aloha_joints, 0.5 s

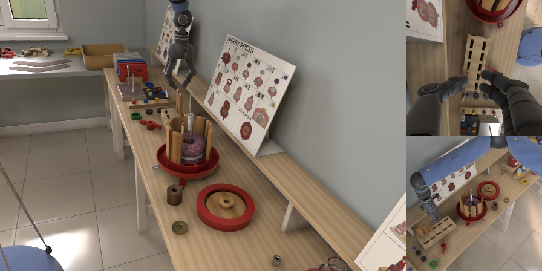R joints 100 10 -115 77 -70 14 -14, 867 22 1012, -1 -1 -100, -99 15 1, 24, tips 0 -24 177, 15 23 179, -15 22 178. Torso joints 828. Base. Camera 305 -1028 1452, 49 72 -50, 85 -52 8
[1.737, 0.180, -2.011, 1.352, -1.218, 0.249, -0.240, 0.16, 0.000, -0.024, 0.177, 0.015, 0.023, 0.179, -0.015, 0.022, 0.178, 0.828, 0.000, 0.000, 0.000]

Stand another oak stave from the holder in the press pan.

[1.678, 0.067, -2.010, 1.161, -1.215, 0.255, -0.202, 0.16, 0.000, -0.024, 0.177, 0.015, 0.023, 0.179, -0.015, 0.022, 0.178, 0.828, 0.000, 0.000, 0.000]
